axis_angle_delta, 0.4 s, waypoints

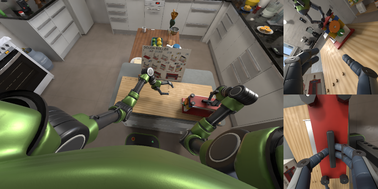R 433 -437 1078, 0 0 -100, -100 5 0, 9, tips 0 -11 144, 12 16 146, -12 16 146. L 526 -167 1021, -11 -96 -26, -50 28 -82, 60, tips 0 39 146, 12 -38 147, -12 -38 146. Base. Head 8 62. Camera 98 5 1696, 46 6 -88, 13 -99 0

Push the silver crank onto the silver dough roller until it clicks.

right position: 0.0 0.1 0.1; rotation: 0.21 -0.93 0.31 0.2; gripper: 0.0; thumb: 0.0 3.0 -2.0; index: 0.0 -2.7 -1.4; middle: 0.0 -2.7 -1.4
left position: 7.1 9.3 0.4; rotation: 0.71 -0.66 -0.25 29.5; gripper: 6.0; thumb: 0.0 0.0 0.0; index: 0.0 0.0 0.0; middle: 0.0 0.0 0.0
base: 0.0 0.0 0.0
